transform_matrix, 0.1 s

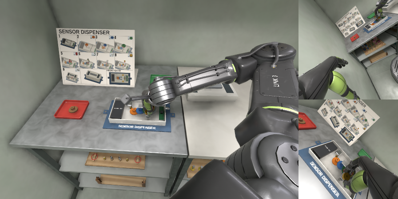R 411 -277 877, 1 2 -100, 92 -40 0, 19, tips 13 29 124, 24 63 126, 6 64 125, -10 43 56, -22 42 51. L 267 414 1075, 0 0 -100, -85 53 0, 96, tips 15 12 123, 21 -106 124, 4 -106 125, -13 -107 122, -28 -104 102. Base. Head -36 45. Camera 86 -47 1344, 57 -41 -71, -59 -81 0
right matrix: 0.397 0.918 0.008 0.411 0.918 -0.397 0.018 -0.277 0.020 0.001 -1.000 0.877; gripper: 0.019; thumb: 0.013 0.029 0.124; index: 0.024 0.063 0.126; middle: 0.006 0.064 0.125; ring: -0.010 0.043 0.056; little: -0.022 0.042 0.051
left matrix: -0.526 -0.850 -0.002 0.267 -0.850 0.526 0.001 0.414 0.000 0.002 -1.000 1.075; gripper: 0.096; thumb: 0.015 0.012 0.123; index: 0.021 -0.106 0.124; middle: 0.004 -0.106 0.125; ring: -0.013 -0.107 0.122; little: -0.028 -0.104 0.102
base: 0.000 0.000 0.000
head: -0.628 0.788

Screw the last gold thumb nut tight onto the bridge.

right matrix: 0.759 0.651 0.003 0.411 0.651 -0.759 0.013 -0.276 0.011 -0.008 -1.000 0.876; gripper: 0.004; thumb: 0.016 0.040 0.121; index: 0.023 0.057 0.124; middle: 0.006 0.058 0.124; ring: -0.010 0.042 0.056; little: -0.021 0.041 0.051
left matrix: -0.526 -0.850 -0.002 0.267 -0.850 0.526 0.000 0.414 0.001 0.002 -1.000 1.075
head: -0.625 0.788
